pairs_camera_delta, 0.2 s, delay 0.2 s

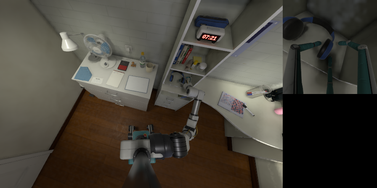R 493 -159 1092, 14 -49 86, 98 16 -7, 70, tips 0 -42 200, 35 21 199, -35 21 200. Base. Camera 1015, -1 -38 -93

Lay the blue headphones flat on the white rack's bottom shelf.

position x=-5 y=+21 z=-27 grip=+1 thumb thumb_x=+0 thumb_y=+0 thumb_z=+0 index index_x=+0 index_y=+0 index_z=+0 middle middle_x=+1 middle_y=+0 middle_z=-1
